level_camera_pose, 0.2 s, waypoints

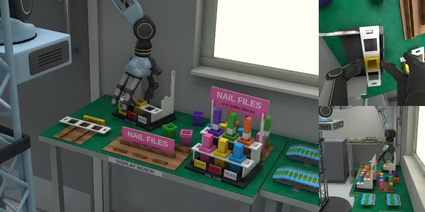R -54 744 1724, -4 100 -4, -76 -5 -64, 40, tips 0 -32 176, 30 94 176, 0 31 178, -30 100 175. Camera 1605, 1 41 91, 100 -2 0
R486686681496600496424495436040t500500500i500500500m500500500r500500500

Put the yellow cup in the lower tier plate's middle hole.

R486685681496600496424495436052t500493500i500515492m500506500r500512493
